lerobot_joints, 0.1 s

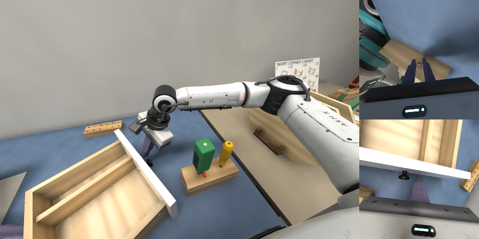R joints 91 26 -92 102 -90 66 137, 457 18 68, 10 36 -93, 87 43 26, 0. L joints 68 90 -92 93 -32 82 -64, 313 332 51, -13 -85 -51, 71 28 -64, 22. Torso joints 290. Base. Camera 151 -26 469, 73 -23 -64, -30 -95 0
{"right_j1.pos": 91.1, "right_j2.pos": 26.2, "right_j3.pos": -92.5, "right_j4.pos": 101.8, "right_j5.pos": -90.1, "right_j6.pos": 65.9, "right_j7.pos": 137.4, "right_grip.pos": 0, "left_j1.pos": 68.0, "left_j2.pos": 89.5, "left_j3.pos": -91.8, "left_j4.pos": 93.3, "left_j5.pos": -31.8, "left_j6.pos": 81.5, "left_j7.pos": -64.3, "left_grip.pos": 17, "t1.pos": 289.9, "forward.pos": 0.0, "left.pos": 0.0, "turn_left.pos": 0.0}

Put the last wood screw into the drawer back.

{"right_j1.pos": 91.0, "right_j2.pos": 26.4, "right_j3.pos": -92.4, "right_j4.pos": 101.7, "right_j5.pos": -89.9, "right_j6.pos": 66.0, "right_j7.pos": 137.0, "right_grip.pos": 0, "left_j1.pos": 67.9, "left_j2.pos": 89.6, "left_j3.pos": -91.8, "left_j4.pos": 93.3, "left_j5.pos": -31.8, "left_j6.pos": 81.5, "left_j7.pos": -64.3, "left_grip.pos": 17, "t1.pos": 289.9, "forward.pos": 0.1, "left.pos": 0.0, "turn_left.pos": 0.0}
